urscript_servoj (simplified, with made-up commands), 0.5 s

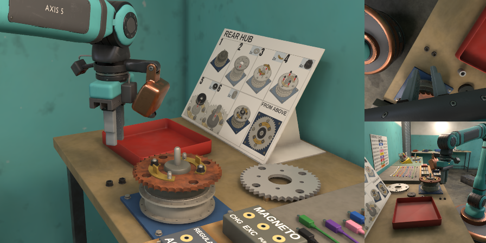R joints -37 -9 111 0 78 82, 458 305 117, 0 0 -100, 70 71 0, 22. Base. Camera 180 -513 438, 44 84 -32, 89 -46 0
servoj([-0.6529, -0.1539, 1.9388, 0.0041, 1.3552, 1.4306])
rq_move(203)
set_base([0.000, 0.000, 0.0000])

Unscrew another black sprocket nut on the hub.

servoj([-0.4531, -0.1830, 1.9523, -0.0016, 1.3784, 2.4058])
rq_move(215)
